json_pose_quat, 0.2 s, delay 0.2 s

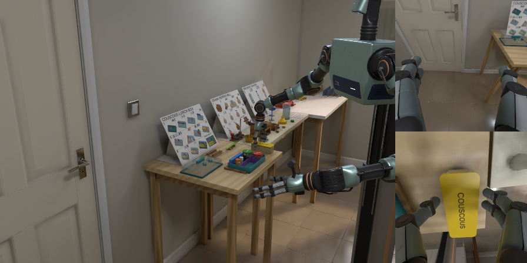R 307 -636 904, -1 -1 -100, -68 -73 1, 72, tips 0 -45 146, 12 44 147, -12 43 146. L 560 312 1082, 75 -58 -32, -62 -78 -4, 126, tips 0 75 145, 12 -74 147, -12 -74 147. Base. Camera 935 1459 1661, -11 -95 -30, -99 12 -1
{"right": {"position": [0.307, -0.636, 0.904], "rotation": [0.007, 0.931, -0.365, -0.002], "gripper": 0.072, "thumb": [0.000, -0.045, 0.146], "index": [0.012, 0.044, 0.147], "middle": [-0.012, 0.043, 0.146]}, "left": {"position": [0.560, 0.312, 1.082], "rotation": [0.176, 0.764, -0.277, 0.556], "gripper": 0.126, "thumb": [0.000, 0.075, 0.145], "index": [0.012, -0.074, 0.147], "middle": [-0.012, -0.074, 0.147]}, "base": [0.000, 0.000, 0.000]}

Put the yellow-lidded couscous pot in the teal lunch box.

{"right": {"position": [0.306, -0.637, 0.904], "gripper": 0.060, "thumb": [0.000, -0.038, 0.146], "index": [0.012, 0.037, 0.147], "middle": [-0.012, 0.037, 0.146]}, "left": {"rotation": [0.176, 0.763, -0.277, 0.556]}}
